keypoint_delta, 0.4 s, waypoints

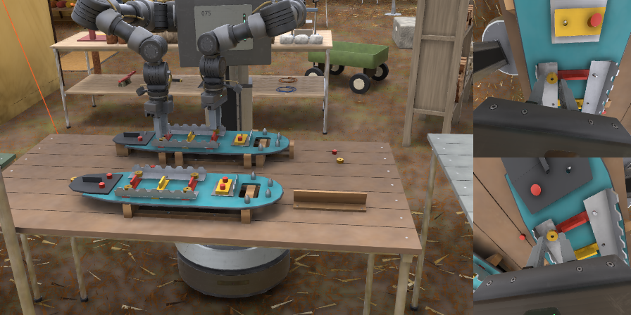R -274 639 1655, 0 100 0, 40 0 92, 27. L -93 640 1722, 0 100 0, -40 0 -92, 27. Base. Camera 734, -1 41 91, 100 3 0

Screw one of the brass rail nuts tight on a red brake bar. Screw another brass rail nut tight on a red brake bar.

R500503500543500504456499498 L500503499543500504456499499 B500500500
